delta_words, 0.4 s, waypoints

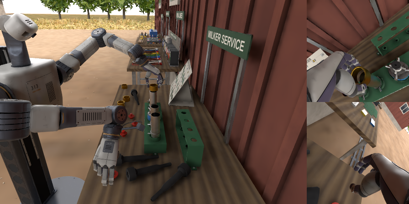R -147 541 509, -11 99 0, -4 0 -100, 36, tips 15 21 125, 24 72 126, 6 72 125, -10 40 66, -22 39 59. L 8 407 1088, 0 100 0, -100 0 -3, 47, tips 15 -16 124, 22 -77 125, 4 -78 125, -12 -71 121, -27 -73 109. Base. Camera 641, 1 43 90, 100 -1 0

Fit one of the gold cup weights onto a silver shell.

R near 1 open 1t500499499i500500500m500500500r500500500l500500500 L left 1 down 45 tipaway 1 close 15t502472493i499517496m500511497r500500500l500500500 B500500500
